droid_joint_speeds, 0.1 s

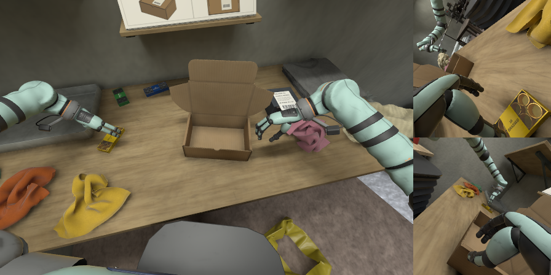R joints 43 50 -30 97 135 -91 -21, 436 -144 940, -21 25 -95, 4 97 25, 26, tips 12 20 105, 18 59 105, 3 59 105. L joints 43 81 -53 77 156 -80 -93, 455 420 872, 22 -6 -97, 17 98 -3, 74, tips 13 4 104, 18 -82 106, 4 -83 105. Torso joints 257. Base. Head 6 49. Camera 126 9 1372, 56 6 -83, 10 -100 -1

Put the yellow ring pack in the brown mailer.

[0.00, -0.01, 0.00, -0.02, 0.00, -0.01, -0.01, 0.68, 0.000, 0.000, 0.000, 0.000, 0.000, 0.000, 0.000, 0.000, 0.000, 0.01, -0.04, 0.01, -0.12, 0.03, -0.09, -0.02, 0.08, 0.000, 0.000, 0.000, 0.000, 0.000, 0.000, 0.000, 0.000, 0.000, 0.002, 0.000, 0.000, 0.00, 0.00, 0.00]
